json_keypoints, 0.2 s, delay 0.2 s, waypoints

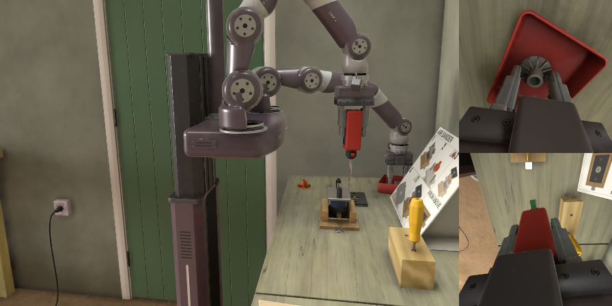R 350 -129 321, -1 1 -100, 99 17 -1, 46. L 556 398 32, 0 -1 -100, -100 -1 0, 44. Base. Camera 289 -1278 518, -23 95 -22, 97 23 -3
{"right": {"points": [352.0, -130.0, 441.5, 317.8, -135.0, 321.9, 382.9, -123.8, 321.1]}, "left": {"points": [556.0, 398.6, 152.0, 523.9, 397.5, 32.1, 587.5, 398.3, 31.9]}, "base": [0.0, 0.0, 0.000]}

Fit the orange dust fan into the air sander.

{"right": {"points": [352.3, -130.0, 442.4, 322.7, -134.4, 322.8, 378.1, -125.3, 322.0]}, "left": {"points": [553.2, 395.2, 200.0, 521.0, 395.6, 80.2, 584.6, 396.8, 79.9]}, "base": [-0.5, 0.1, 0.000]}
